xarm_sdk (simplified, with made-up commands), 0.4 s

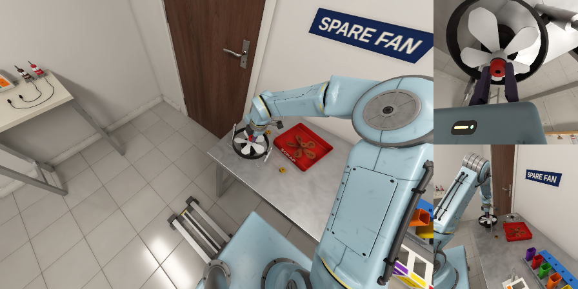R 400 385 107, -1 1 -100, -50 -87 0, 25. Camera -8 232 661, 42 38 -83, 67 -74 0
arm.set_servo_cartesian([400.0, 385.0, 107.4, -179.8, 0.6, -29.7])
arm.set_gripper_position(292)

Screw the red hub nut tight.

arm.set_servo_cartesian([395.6, 393.3, 107.4, -180.3, 0.3, -81.0])
arm.set_gripper_position(0)
